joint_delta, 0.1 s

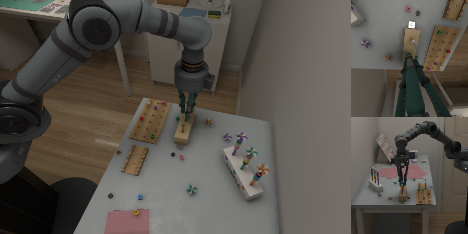R joints 1 -11 47 67 -22 78 53, 668 86 101, -1 0 -100, -90 -43 0, 20. Torso joints 693. Base. Camera 536 -385 647, 12 63 -77, 99 -17 1

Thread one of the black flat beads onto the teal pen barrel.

R500500500501500499501506
